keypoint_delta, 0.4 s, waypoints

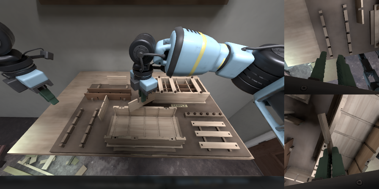R 2 308 285, 0 100 0, 55 0 -83, 5. L -338 263 237, 0 100 -1, 90 0 -44, 22. Base. Head 0 45. Camera 1369, 0 71 71, 100 0 0

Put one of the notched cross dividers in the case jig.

R505504467496500487504500510 L500500500 B500500500 E501500
